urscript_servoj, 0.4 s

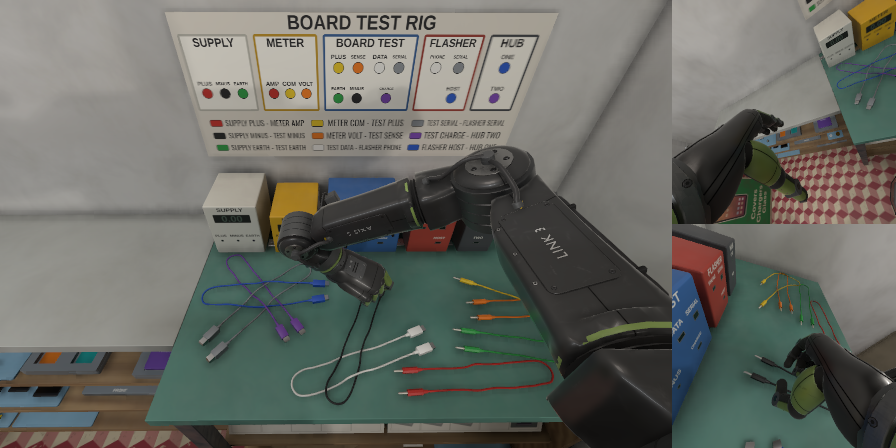R joints 88 22 -115 87 -96 104 21, 465 -216 48, 25 -20 -95, -63 -78 0, 9, tips 17 30 107, 17 65 108, 6 44 74, -10 40 66, -21 39 59. L joints 112 96 -88 142 81 -81 46, 333 329 259, 0 -1 -100, -100 0 0, 96, tips 15 12 123, 21 -106 124, 4 -106 125, -13 -107 122, -28 -104 102. Torso joints 465. Base. Head -19 42. Camera 102 -23 591, 70 -24 -67, -32 -95 0
servoj([1.5433, 0.3810, -2.0115, 1.5123, -1.6722, 1.8208, 0.3679]) # right
rq_move(230) # right
set_thumb([0.017, 0.030, 0.107]) # right
set_index([0.017, 0.065, 0.108]) # right
set_middle([0.006, 0.044, 0.074]) # right
set_ring([-0.010, 0.040, 0.066]) # right
set_little([-0.021, 0.039, 0.059]) # right
servoj([1.9523, 1.6833, -1.5372, 2.4776, 1.4090, -1.4053, 0.8087]) # left
rq_move(0) # left
set_thumb([0.015, 0.012, 0.123]) # left
set_index([0.021, -0.106, 0.124]) # left
set_middle([0.004, -0.106, 0.125]) # left
set_ring([-0.013, -0.107, 0.122]) # left
set_little([-0.028, -0.104, 0.102]) # left
set_torso([0.465])
set_base([0.000, 0.000, 0.0000])
set_head([-0.3281, 0.7355])

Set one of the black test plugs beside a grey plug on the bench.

servoj([1.5038, 0.3417, -2.0070, 1.4411, -1.6673, 1.8094, 0.3726]) # right
rq_move(229) # right
set_ring([-0.010, 0.040, 0.065]) # right
servoj([1.9600, 1.6794, -1.5308, 2.4739, 1.4207, -1.4152, 0.8079]) # left
set_torso([0.461])
set_base([0.000, 0.000, 0.0001])
